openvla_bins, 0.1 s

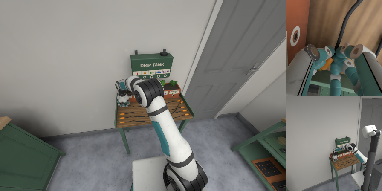R -182 94 916, -4 70 72, -50 60 -62, 6, tips 0 -13 148, 14 -2 147, 4 5 147, -6 13 146, -21 -9 145. Base. Camera 732, 0 -73 -68

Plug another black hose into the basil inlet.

130 127 124 129 133 134 0 128 128 128 128 128 128 128 128 128 128 128 128 128 128 128 128 128 128
